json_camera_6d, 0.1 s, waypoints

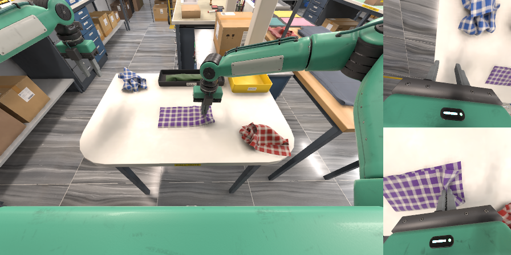R 57 -73 633, -6 61 79, 100 1 7, 2. L -414 -228 589, 0 61 79, 100 0 0, 41. Base. Head 0 52. Camera 488, 0 -61 -79
{"right": {"position": [0.057, -0.073, 0.633], "rotation": [-0.038, -0.790, 0.611, 0.997, 0.007, 0.071], "gripper": 0.002}, "left": {"position": [-0.414, -0.228, 0.589], "rotation": [0.001, -0.794, 0.608, 1.000, 0.002, 0.000], "gripper": 0.041}, "base": [0.000, 0.000, 0.000], "head": [0.000, 0.908]}

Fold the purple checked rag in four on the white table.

{"right": {"position": [0.055, -0.068, 0.640], "rotation": [-0.038, -0.791, 0.611, 0.997, 0.007, 0.071], "gripper": 0.000}, "left": {"position": [-0.413, -0.228, 0.589], "rotation": [0.002, -0.794, 0.608, 1.000, -0.002, -0.005], "gripper": 0.041}, "base": [0.000, 0.000, 0.000], "head": [-0.013, 0.904]}
